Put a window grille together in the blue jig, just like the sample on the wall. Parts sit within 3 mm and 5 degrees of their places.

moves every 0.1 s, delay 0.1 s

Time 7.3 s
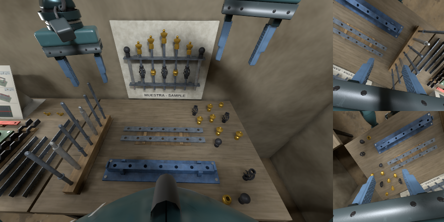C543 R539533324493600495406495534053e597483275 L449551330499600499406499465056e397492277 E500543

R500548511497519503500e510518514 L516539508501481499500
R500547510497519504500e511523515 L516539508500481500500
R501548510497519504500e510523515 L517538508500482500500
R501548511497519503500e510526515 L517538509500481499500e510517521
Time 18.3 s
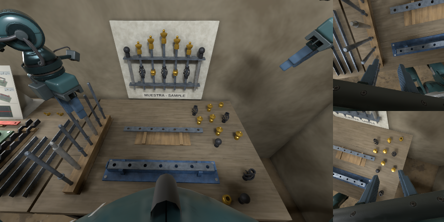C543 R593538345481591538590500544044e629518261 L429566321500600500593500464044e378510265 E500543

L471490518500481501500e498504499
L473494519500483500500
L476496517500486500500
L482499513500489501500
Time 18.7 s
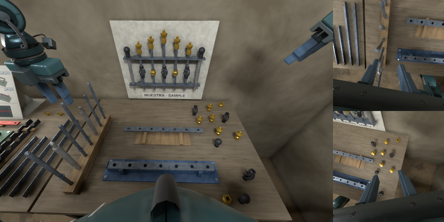C543 R594537346482591538591501542044e628517262 L417562328500600500600500490044e378511265 E500543

L489500509500493501500
L494500506500496500500
hold
hold
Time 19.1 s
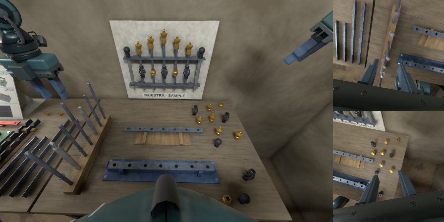C543 R594537346482591538591501542044e628517262 L413562332500600500600500500044e378511266 E500543

hold
L500508501501501500482
L500516502
L499524503500500500500
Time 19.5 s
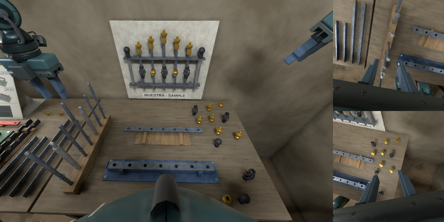C543 R594537346482591538591501542044e628517262 L413564332500600500600500499034e378513266 E500543

L499527504
L499523503
L499516502e498509502
L499508501e499506502
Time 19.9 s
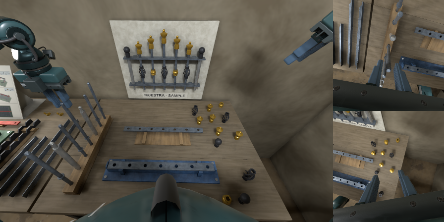C543 R594537346482591538591501542044e629517262 L412574333499600500600501499026e377516267 E500543

Le499504501
hold
hold
L500500500500500500474
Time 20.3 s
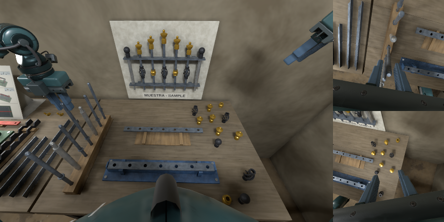C543 R594537346482591538591501542044e629517262 L412575334499600500600501499026e377517268 E500543

hold
hold
hold
hold
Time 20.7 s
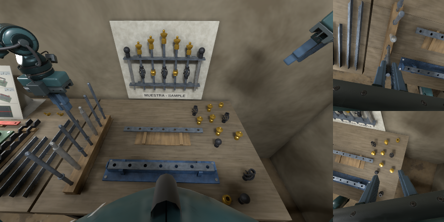C543 R594537346482591538591501542044e629517262 L412575334500600500600500499012e377517268 E500543

hold
L500498500
L500491500
L501481500
L501469499
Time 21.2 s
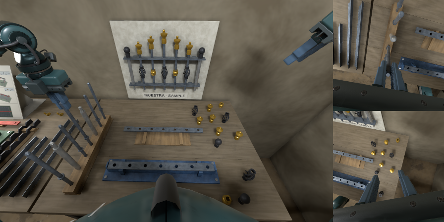C543 R594537346482591538591501542044e629517262 L412572334500600500600500499012e377516267 E500543

L504461498
L517461496
L533470493e512481507
L545484490e514482511
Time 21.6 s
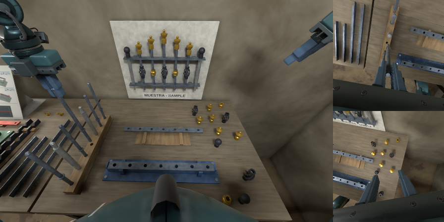C543 R594537346482591538591500542044e629517262 L419557332500600500600500499012e380510269 E500543

L551495489e516485515
L553501488e518486517
L552502488e521486518
L552501488e523485519
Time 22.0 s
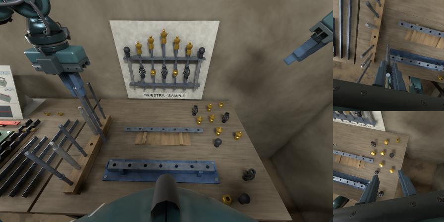C543 R594537346482591538591500542044e629517262 L441556327499600500600501499012e387504275 E500543

L553501488e527485521
L553501488e530485521
L552502488e533487520
L552502488e535488520
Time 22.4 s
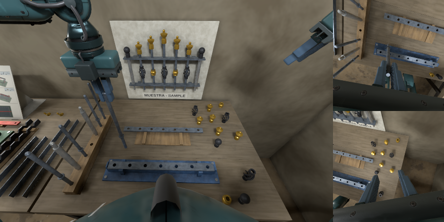C543 R594537346482591538591500542044e629517262 L463557323499600500600501499012e400498284 E500543

L551501489e537488519
L546500490e535489515
L538501491e530492511
L527500494
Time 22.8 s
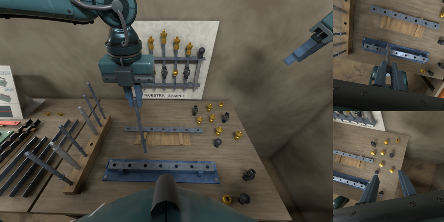C543 R594537346482591538591501542044e628517262 L483558319499600501600501499012e414493291 E500543

L518499496
L508499498
hold
hold
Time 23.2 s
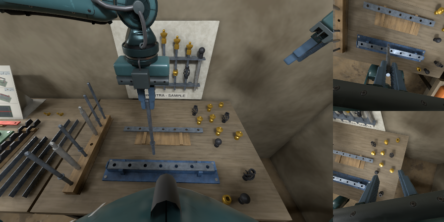C543 R594537346482591538591501542044e628517262 L487558318499600501600501499012e418493292 E500543

L500500500499500500500
hold
L503500497500500500500
L507500492
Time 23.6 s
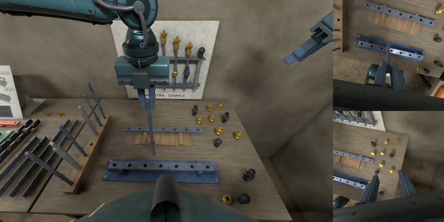C543 R594537346482591538591501542044e629517262 L488558317499600500600501499012e418493292 E500543

L512500486
L516501480
L516504481
L510508486
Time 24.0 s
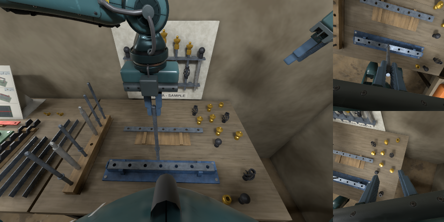C543 R594537346482591538591501542044e628517262 L494559310499600500600501499012e422491293 E500543

L505509492
L501507497
L500504499
hold
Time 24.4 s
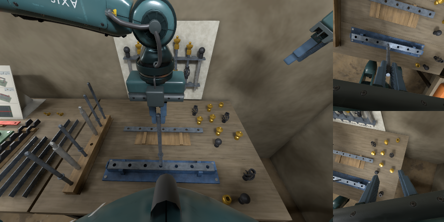C543 R594537346482591538591501542044e629517262 L495562308499600500600501499012e424491293 E500543

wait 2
L500500500
L499502500
L499503499
L500504499
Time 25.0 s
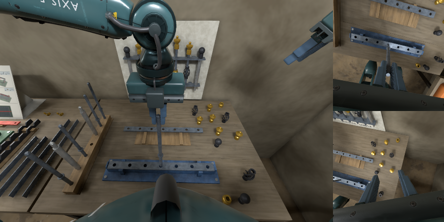C543 R594537346482591538591501542044e629517262 L495563308499600500600501499012e423492294 E500543

L500504499
L500504499
L500505500
L500505500
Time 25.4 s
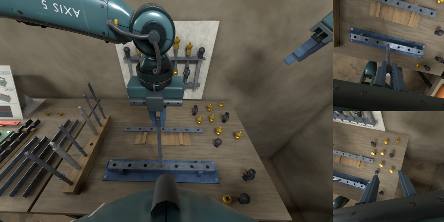C543 R594537346482591538591501542044e629517262 L495565308499600500600501499012e424493294 E500543

L500505500
L500505500
L500505500
L500505500
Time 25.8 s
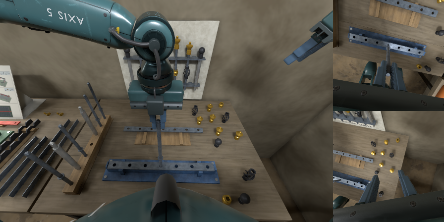C543 R594537346482591538591501542044e629517262 L495568308499600500600501499012e424493295 E500543

L500505500
L500505500
L500505500
L500505500
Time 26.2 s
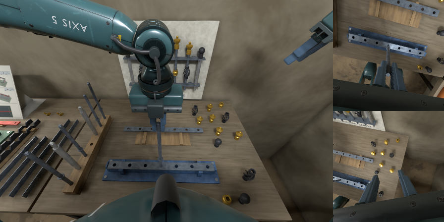C543 R594537346482591538591501542044e629517262 L495570308499600500600501499012e424494296 E500543

L500505500
L500505500
L500505500
L500505500
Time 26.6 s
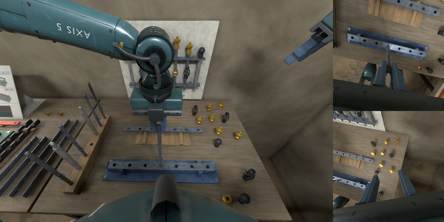C543 R594537346482591538591501542044e629517262 L495573308499600500600501499012e425495297 E500543

L500504500
L500503500
L500504500
L500499500
hold
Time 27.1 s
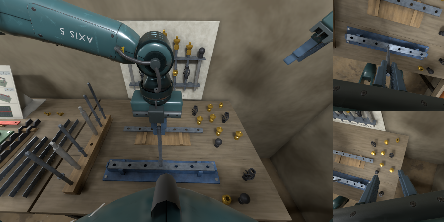C543 R594537346482591538591500542044e629517262 L495574308499600500600501499012e425496297 E500543

hold
hold
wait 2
L500499500500500500514
L500500500
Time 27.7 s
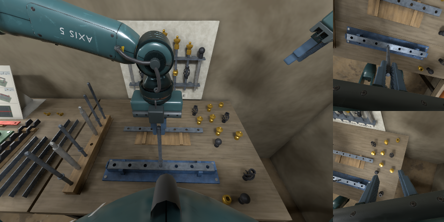C543 R594537346482591538591501542044e629517262 L495574308499600500600501499012e425496297 E500543

hold
hold
hold
L500495500
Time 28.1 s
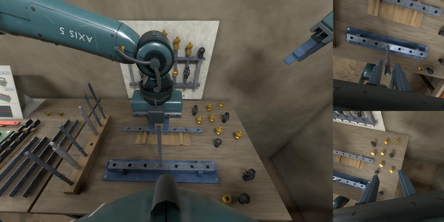C543 R594537346482591538591500542044e629517262 L495574308499600500600501499026e425496297 E500543

L499486500
L497474499
L492465498
L478470496
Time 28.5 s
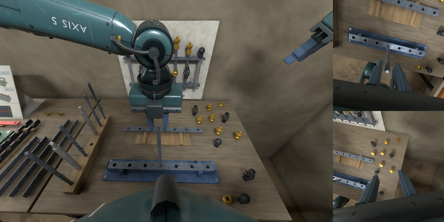C543 R594537346482591538591501542044e628517262 L494566308499600500600501499026e422493294 E500543

L460485493
L448498490
L444504490e448511473
L445505490e450514470
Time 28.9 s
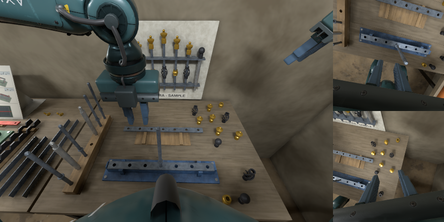C543 R594537346482591538591501542044e629517262 L477561304500600500600500499026e403495284 E500543

L446506490e451520468
L446507490e453525465
L445508490e456530462
L445507490e459534458
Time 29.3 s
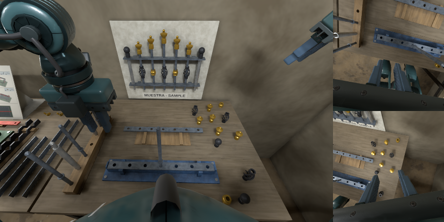C543 R594537346482591538591501542044e629517262 L454563300500600500600500499026e383505269 E500543

L444507490e464538455
L444507490
L445507490
L449506491
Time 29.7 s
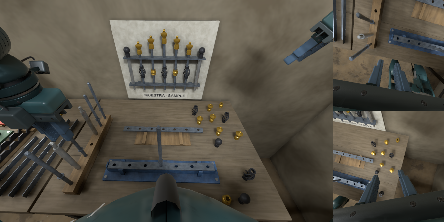C543 R594537346482591538591501542044e629517262 L431566295501600500600499499026e369523250 E500543

L455505492
L465504494
L475503496500501501500
L486502498
